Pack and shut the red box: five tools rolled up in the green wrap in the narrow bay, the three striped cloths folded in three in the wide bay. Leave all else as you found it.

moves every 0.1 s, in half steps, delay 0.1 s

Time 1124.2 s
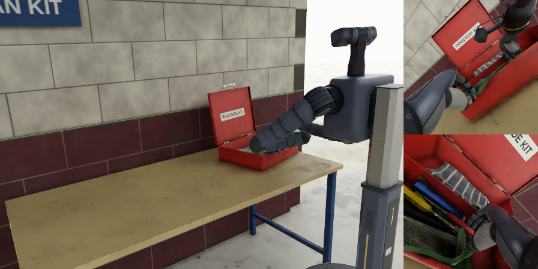C515 R612662751495600505427493568026t515526624i522568625m504566625r488567622l473570609e701627695 L599646696469588537557548433000t516455622i520442625m504444624r487447622l472446609e562610616

Ri499499500
hold
Ri499499501
Rm500510501
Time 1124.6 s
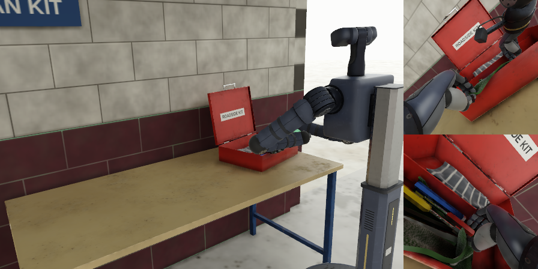C515 R612662751495600505427493568026t515526624i521568625m504567626r488567622l473570609e701627695 L599646696469588537557548433000t516455622i520442625m504444624r487447622l472446609e562610616

Ri500499500
hold
hold
Ri501499500
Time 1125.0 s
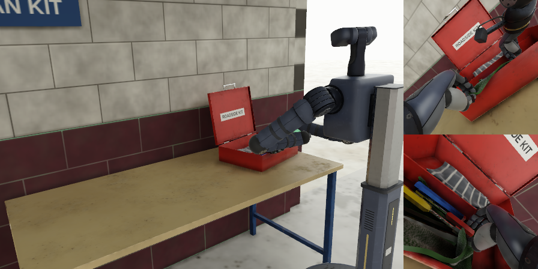C515 R612662751495600505427493568026t515526624i521567626m504567625r488567622l473570609e701627695 L599646696469588537557548433000t516455622i520442625m504444624r487447622l472446609e562610616

Rm501511501
R497518505492500493500
R501518503492506493500
R499518502492506493500
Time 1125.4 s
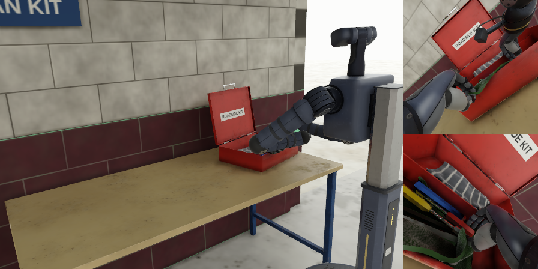C515 R612662751495600505427493568026t515526624i521567626m504568625r488567622l473570609e701627695 L599646696469588537557548433000t516455622i520442625m504444624r487447622l472446609e562610616

R499520502
R501522503m499507501
R500524504i499498499m499505501
R498524503
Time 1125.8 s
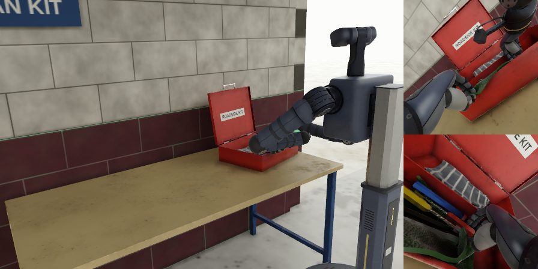C515 R612662750495600505429493571028t515526624i522568626m505571626r488567622l473570609e701627694 L599646696469588536557548433000t516455622i520442625m504444624r487447622l472446609e562610616

R498526503m499503500
R500526504m500502500
Rm500501500
hold
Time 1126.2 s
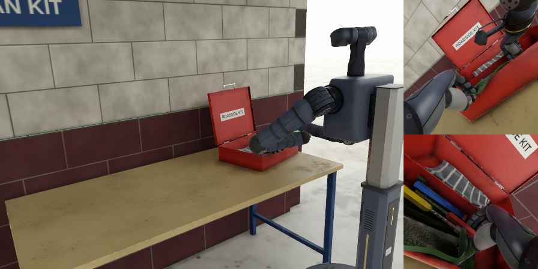C515 R612663750495600506429492570028t515526624i521567625m504572626r488567622l473570609e701627693 L599646696469588537557548434000t516455622i520442625m504444624r487447622l472446609e562610616

Rm500500499
hold
R497506505495500497500i501500500m500502500
Rt501501500
